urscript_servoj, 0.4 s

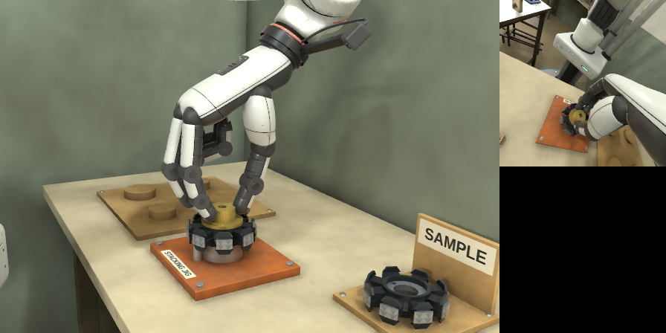R joints -25 28 97 -27 110 158, 438 193 83, 0 -1 -100, -99 -16 0, 24, tips 19 43 176, 34 88 178, 9 89 178, -14 57 83, -31 58 75. Torso joints 467. Camera 374 -414 290, 15 95 -26, 99 -15 2
servoj([-0.4392, 0.4908, 1.6999, -0.4632, 1.9254, 2.7509])
rq_move(209)
set_thumb([0.019, 0.043, 0.176])
set_index([0.034, 0.088, 0.178])
set_middle([0.009, 0.089, 0.178])
set_ring([-0.014, 0.057, 0.083])
set_little([-0.031, 0.058, 0.075])
set_torso([0.467])

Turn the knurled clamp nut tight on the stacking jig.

servoj([-0.4313, 0.4904, 1.6984, -0.4518, 1.9271, 2.7483])
rq_move(199)
set_thumb([0.021, 0.040, 0.177])
set_index([0.033, 0.091, 0.178])
set_middle([0.009, 0.092, 0.178])
set_ring([-0.014, 0.058, 0.084])
set_little([-0.031, 0.057, 0.077])
